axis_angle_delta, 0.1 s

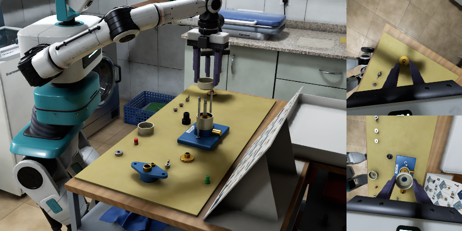R 561 -56 228, 0 0 -100, 94 -33 0, 58. L 566 362 80, 0 0 -100, 94 34 0, 35. Base. Camera 635 -1383 713, -13 90 -42, 99 14 1

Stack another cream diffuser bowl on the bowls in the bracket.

right position: 0.0 -0.1 -1.0; gripper: 4.8
left position: 0.0 0.0 0.0
base: 0.0 0.0 0.0
